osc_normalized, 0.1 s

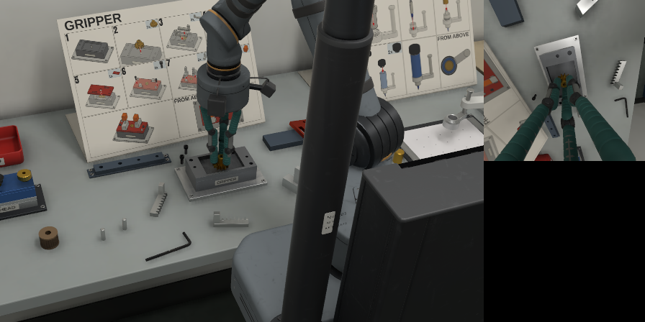R 491 75 59, -1 0 -100, -87 -48 1, 14. Base. Camera -575 488 951, 72 -31 -62, -36 -93 5

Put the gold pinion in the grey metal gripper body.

[-0.003, -0.002, 0.000, 0.000, 0.000, 0.000, 0.56, 0.000, 0.000, 0.000]
